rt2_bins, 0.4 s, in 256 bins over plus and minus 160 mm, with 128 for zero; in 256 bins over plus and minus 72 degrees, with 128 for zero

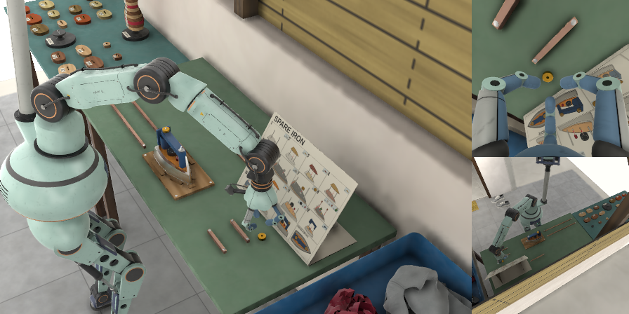R 357 -540 57, 0 1 -100, 96 29 0, 35, tips 0 -26 133, 22 13 133, -22 12 133. Base. Camera -293 -1497 1246, 40 67 -63, 86 -51 0

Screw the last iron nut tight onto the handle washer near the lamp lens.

0 129 122 121 128 129 133 193 128 128 128 128 128 128 128 128 128 128 128 128
